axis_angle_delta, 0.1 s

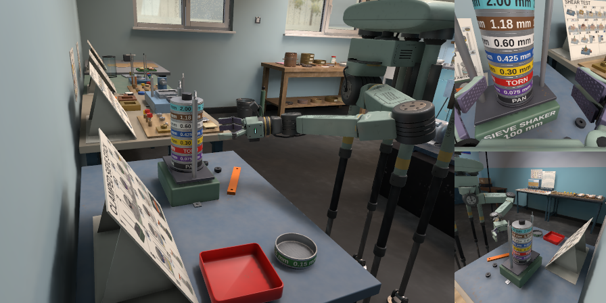R 746 -73 201, 92 -37 -14, -37 -93 0, 120. Base. Camera 1114 874 525, -36 -86 -37, -93 37 5

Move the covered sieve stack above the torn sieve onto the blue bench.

position: 0.4 0.0 0.1; rotation: 0.20 0.25 0.95 1.6
